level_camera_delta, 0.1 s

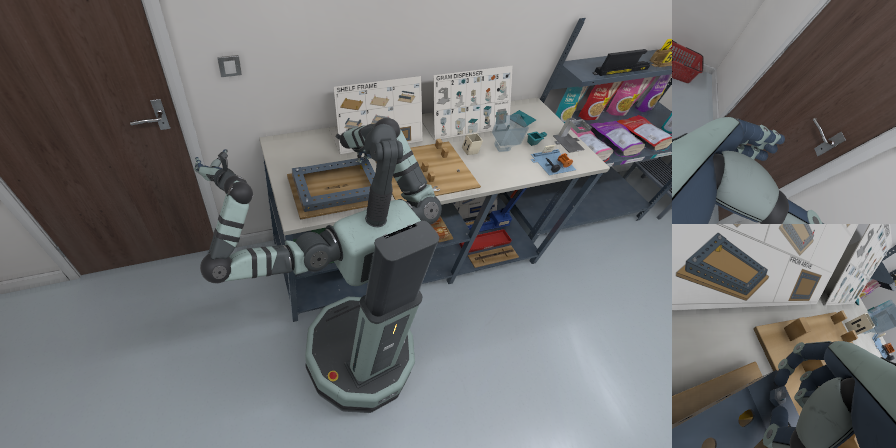R 173 1195 1357, 0 100 -1, 80 1 60, 7, tips 9 26 90, 22 52 92, 5 37 59, -8 34 53. L -372 900 1015, -9 5 100, 94 -34 10, 81, tips 13 10 103, 18 -89 104, 3 -89 105, -11 -90 102. Base. Camera 2081, 3 77 64, 100 -4 0

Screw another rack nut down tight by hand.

R500500500500500500495t498505499i501494500m500500499r500500500 L500500500500500500500 B500500500
